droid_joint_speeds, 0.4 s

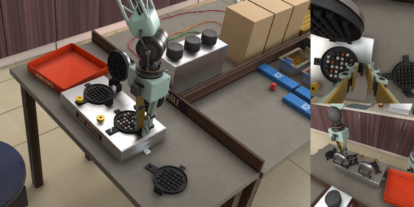R joints -21 48 105 0 27 -57, 745 280 37, 0 0 -100, 98 -21 0, 24. Torso joints 158. Base. Camera 1351 -632 1045, -41 66 -63, 80 60 10

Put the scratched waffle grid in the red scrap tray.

[0.00, 0.00, -0.01, 0.00, 0.01, 0.00, 1.00, 0.000, 0.000, 0.000, 0.000]
